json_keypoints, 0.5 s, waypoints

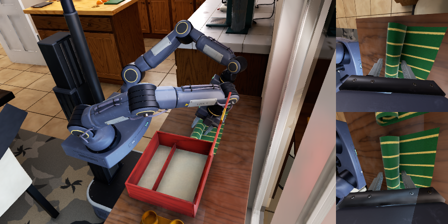R 485 7 32, -47 -1 -88, 88 1 -47, 53. L 480 234 33, -47 -1 -88, 88 2 -47, 53. Base. Camera 706 -702 719, -36 70 -62, 92 39 -9
{"right": {"points": [541.2, 8.0, 137.5, 452.8, 6.5, 48.7, 516.8, 7.6, 14.6]}, "left": {"points": [536.1, 235.2, 138.7, 511.8, 234.9, 15.7, 447.7, 233.8, 49.8]}, "base": [0.0, 0.0, 0.000]}

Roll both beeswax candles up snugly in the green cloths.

{"right": {"points": [443.3, 11.6, 153.6, 437.6, 11.1, 28.2, 508.5, 12.1, 46.4]}, "left": {"points": [438.6, 232.9, 154.3, 503.4, 234.3, 47.0, 433.0, 232.9, 29.1]}}
